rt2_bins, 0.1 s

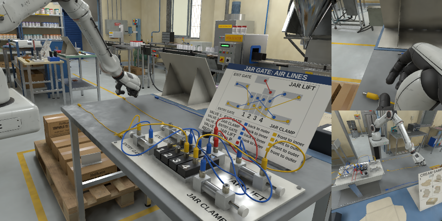R 780 392 41, 15 56 -81, 97 -25 1, 11, tips 24 44 155, 25 90 157, 9 61 105, -14 57 94, -30 56 85. Base. Camera -2 -849 390, 63 72 -29, 76 -65 2

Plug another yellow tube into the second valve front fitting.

0 129 134 124 127 129 128 234 128 128 128 128 128 128 128 128 128 128 128 128 128 128 128 128 128 128
